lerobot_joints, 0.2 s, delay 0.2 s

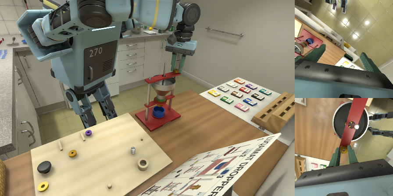R joints 129 4 -114 59 -57 86 133, 560 -39 241, 0 0 -100, -100 -8 0, 23. L joints 122 40 -70 105 113 -115 73, 389 190 349, 0 0 -100, 0 100 0, 110. Torso joints 490. Base. Camera 730 -638 488, -37 74 -56, 87 49 6
{"right_j1.pos": 129.2, "right_j2.pos": 4.4, "right_j3.pos": -113.9, "right_j4.pos": 58.7, "right_j5.pos": -57.3, "right_j6.pos": 86.1, "right_j7.pos": 133.2, "right_grip.pos": 21, "left_j1.pos": 121.9, "left_j2.pos": 39.9, "left_j3.pos": -70.3, "left_j4.pos": 105.4, "left_j5.pos": 113.4, "left_j6.pos": -115.1, "left_j7.pos": 73.3, "left_grip.pos": 100, "t1.pos": 490.4, "forward.pos": 0.0, "left.pos": 0.0, "turn_left.pos": 0.0}

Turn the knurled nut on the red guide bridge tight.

{"right_j1.pos": 129.3, "right_j2.pos": 4.4, "right_j3.pos": -114.1, "right_j4.pos": 58.7, "right_j5.pos": -57.1, "right_j6.pos": 86.0, "right_j7.pos": 135.1, "right_grip.pos": 40, "left_j1.pos": 121.9, "left_j2.pos": 39.9, "left_j3.pos": -70.3, "left_j4.pos": 105.4, "left_j5.pos": 113.4, "left_j6.pos": -115.1, "left_j7.pos": 73.4, "left_grip.pos": 100, "t1.pos": 490.4, "forward.pos": 0.0, "left.pos": 0.0, "turn_left.pos": 0.0}
